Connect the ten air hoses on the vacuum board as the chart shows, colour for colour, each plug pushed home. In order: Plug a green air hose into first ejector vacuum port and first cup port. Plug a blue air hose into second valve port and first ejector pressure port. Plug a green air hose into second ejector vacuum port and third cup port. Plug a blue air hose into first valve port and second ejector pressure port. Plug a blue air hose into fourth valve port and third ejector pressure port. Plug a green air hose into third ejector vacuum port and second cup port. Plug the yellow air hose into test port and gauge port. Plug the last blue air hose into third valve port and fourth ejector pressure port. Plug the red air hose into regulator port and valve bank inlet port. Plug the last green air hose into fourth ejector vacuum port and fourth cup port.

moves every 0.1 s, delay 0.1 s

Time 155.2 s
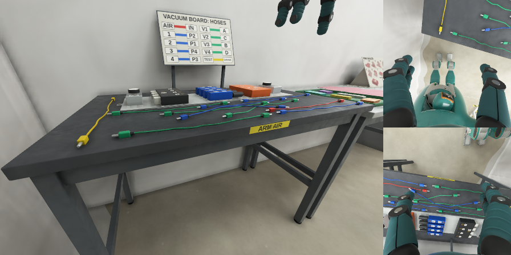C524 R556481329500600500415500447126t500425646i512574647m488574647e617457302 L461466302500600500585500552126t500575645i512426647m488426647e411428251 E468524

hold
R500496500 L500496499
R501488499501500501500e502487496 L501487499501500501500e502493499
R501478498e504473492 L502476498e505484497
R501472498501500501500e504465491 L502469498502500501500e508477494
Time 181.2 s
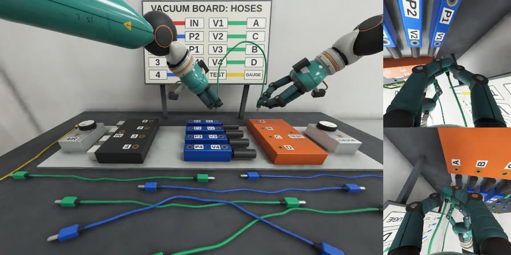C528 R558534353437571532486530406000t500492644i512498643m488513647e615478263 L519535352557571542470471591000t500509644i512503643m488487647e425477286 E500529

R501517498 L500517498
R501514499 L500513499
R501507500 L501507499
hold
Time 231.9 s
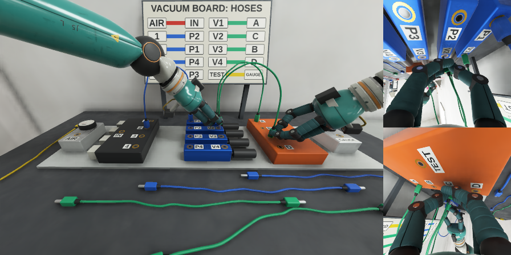C528 R559545328444571543469531410000t500496643i512497641m488516647e628468248 L518543339568569524486481597000t500510645i512504641m488489646e421477285 E500529

Rt500524484i500489493m500470485 Lt500483492i500503499m500522490
Rt500519489i500493496m500474488 Lt500480490i500505498m500524488
Rt500516492i500495498m500476490 Lt500477487i500507496m500526486
Rt500519489i500493496m500474488 Lt500474485i500509494m500528484
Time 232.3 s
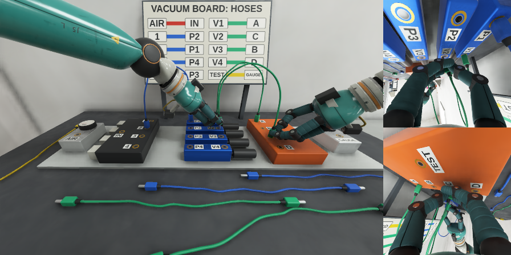C528 R559545328444571543469531410000t500496643i512497642m488516647e628468248 L518544339568569524486481597000t500510645i512505641m488489646e421477285 E500529

Rt500524484i500489493m500470485 L500502500t500472483i500511493m500530483
Rt500527482i500486492m500468484 L500497500m500531482
L500494498t500472483
Rt500526482i500487492 L498495496t500473484i500509494m500530483
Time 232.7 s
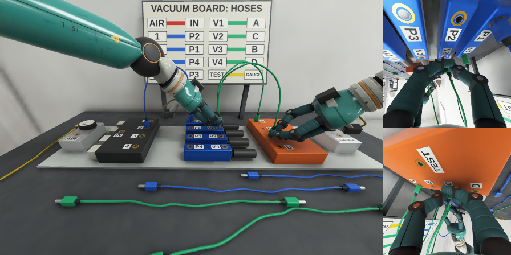C528 R559545328444571543469531410000t500496643i512497642m488516647e628468248 L518543339568570523486481597000t500509645i512506640m488489646e421477285 E500529

L497498495t500479489i500505497m500526487
Lt500485493i500501500m500522490
L500501499t500489495i500498501m500519491
L500504500m500519491
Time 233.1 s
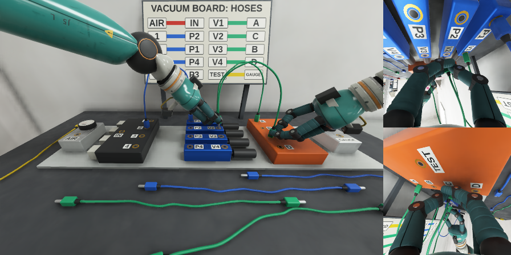C528 R559545328444571543469531410000t500496643i512497642m488516647e628468248 L517542338568570524486481597000t500510645i512506641m488489646e419475285 E500529

L500506500
L500507500
L500506500
Lt500486494i500501500m500520491
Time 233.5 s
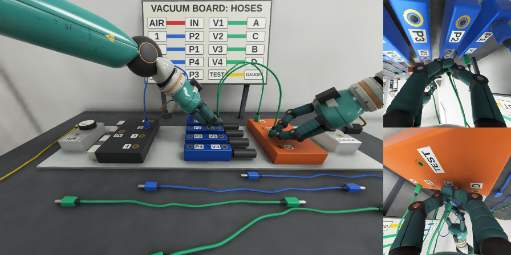C528 R559545328444571543469531410000t500496643i512497642m488516647e628468248 L517543338568569524486481597000t500510645i512505641m488489646e419476285 E500529

Rt500524484i500488493m500469484 Lt500483492i500503499m500522490
Lt500480490i500505497m500524488
Rt500526483i500487492m500468483 Lt500476487i500507496m500526486
L501502500t500472483i500510493m500530483
L501497500t500471482i500511493m500531482
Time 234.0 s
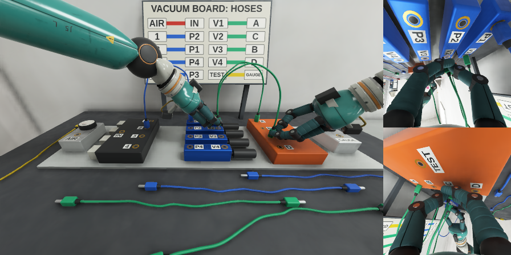C528 R559545328444571543469531410000t500496643i512497642m488516647e628468248 L517544338568569524486481597000t500509645i512506641m488489646e419476285 E500529

L503495501
L508495505t500473484i500509494m500530483
L510498505t500479489i500505497m500526486
L506499503t500485493i500501500m500522490
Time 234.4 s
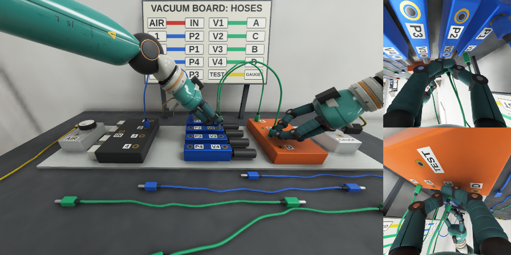C528 R559545328444571543469531410000t500496643i512497642m488516647e628468248 L519542339568570523486481597000t500509645i512506640m488489646e422476285 E500529

L501500501t500489495i500498501m500519491
L500503501
L500506500
L501507500
